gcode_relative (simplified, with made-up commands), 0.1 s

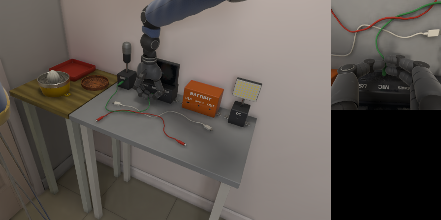R 745 54 838, 3 1 -100, -30 95 0, 0, tips 0 -13 159, 15 5 160, -15 10 160. Base. Camera 79 -598 1415, 64 52 -57, 67 -74 8

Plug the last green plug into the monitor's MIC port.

G91 G1 X1.5 Y0.7 Z0.4 A0.0 B0.1 C0.3 S0.2
